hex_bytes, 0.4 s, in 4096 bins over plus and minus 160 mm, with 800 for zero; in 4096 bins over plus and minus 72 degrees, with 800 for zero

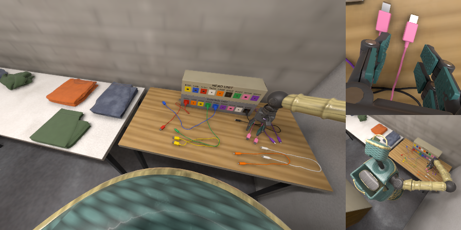R 505 645 441, -5 100 -7, -79 1 61, 49. Base. Camera 702, 0 76 65, 100 0 0

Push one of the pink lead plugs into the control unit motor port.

7F382085C7FC7977F0C12800800800
